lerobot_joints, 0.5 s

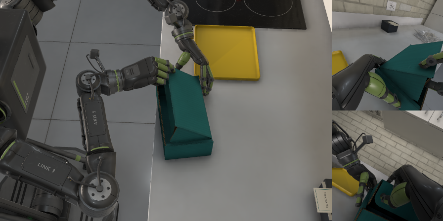R joints 75 21 -82 129 -6 -88 86, 474 54 133, 69 31 -65, 65 12 75, 14, tips 15 27 124, 15 69 125, 6 44 69, -10 41 61, -22 40 56. L joints 116 40 -137 91 5 25 154, 535 83 56, -27 -69 -67, -93 37 0, 96, tips 15 12 123, 21 -105 125, 4 -106 125, -13 -107 122, -28 -104 102. Torso joints 330. Base. Camera 506 -711 1023, -2 58 -81, 100 5 0
{"right_j1.pos": 74.9, "right_j2.pos": 21.4, "right_j3.pos": -82.4, "right_j4.pos": 128.9, "right_j5.pos": -5.5, "right_j6.pos": -87.8, "right_j7.pos": 86.2, "right_grip.pos": 15, "right_thumb_x.pos": 15.4, "right_thumb_y.pos": 26.8, "right_thumb_z.pos": 123.8, "right_index_x.pos": 15.2, "right_index_y.pos": 68.8, "right_index_z.pos": 124.8, "right_middle_x.pos": 6.5, "right_middle_y.pos": 43.7, "right_middle_z.pos": 69.2, "right_ring_x.pos": -9.8, "right_ring_y.pos": 41.0, "right_ring_z.pos": 61.4, "right_little_x.pos": -21.5, "right_little_y.pos": 40.2, "right_little_z.pos": 55.8, "left_j1.pos": 116.1, "left_j2.pos": 39.5, "left_j3.pos": -136.6, "left_j4.pos": 91.0, "left_j5.pos": 4.6, "left_j6.pos": 25.0, "left_j7.pos": 154.0, "left_grip.pos": 100, "left_thumb_x.pos": 15.0, "left_thumb_y.pos": 12.4, "left_thumb_z.pos": 122.9, "left_index_x.pos": 21.1, "left_index_y.pos": -104.7, "left_index_z.pos": 124.6, "left_middle_x.pos": 3.7, "left_middle_y.pos": -106.2, "left_middle_z.pos": 125.0, "left_ring_x.pos": -12.9, "left_ring_y.pos": -107.1, "left_ring_z.pos": 121.9, "left_little_x.pos": -28.2, "left_little_y.pos": -104.0, "left_little_z.pos": 102.4, "t1.pos": 330.5, "forward.pos": 0.0, "left.pos": 0.0, "turn_left.pos": 0.0}

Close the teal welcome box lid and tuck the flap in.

{"right_j1.pos": 72.8, "right_j2.pos": 21.7, "right_j3.pos": -84.6, "right_j4.pos": 129.6, "right_j5.pos": -10.0, "right_j6.pos": -87.9, "right_j7.pos": 87.0, "right_grip.pos": 18, "right_thumb_x.pos": 14.4, "right_thumb_y.pos": 22.9, "right_thumb_z.pos": 124.5, "right_index_x.pos": 15.2, "right_index_y.pos": 69.8, "right_index_z.pos": 125.8, "right_middle_x.pos": 6.5, "right_middle_y.pos": 43.4, "right_middle_z.pos": 74.0, "right_ring_x.pos": -9.8, "right_ring_y.pos": 40.0, "right_ring_z.pos": 66.4, "right_little_x.pos": -20.9, "right_little_y.pos": 39.3, "right_little_z.pos": 59.3, "left_j1.pos": 116.1, "left_j2.pos": 39.5, "left_j3.pos": -136.6, "left_j4.pos": 90.9, "left_j5.pos": 4.6, "left_j6.pos": 25.0, "left_j7.pos": 154.0, "left_grip.pos": 100, "left_thumb_x.pos": 14.9, "left_thumb_y.pos": 11.9, "left_thumb_z.pos": 123.2, "left_index_x.pos": 21.1, "left_index_y.pos": -105.9, "left_index_z.pos": 124.4, "left_middle_x.pos": 3.8, "left_middle_y.pos": -105.6, "left_middle_z.pos": 125.3, "left_ring_x.pos": -12.8, "left_ring_y.pos": -106.5, "left_ring_z.pos": 122.0, "left_little_x.pos": -27.9, "left_little_y.pos": -104.2, "left_little_z.pos": 102.3, "t1.pos": 330.4, "forward.pos": 0.0, "left.pos": -0.1, "turn_left.pos": 0.0}
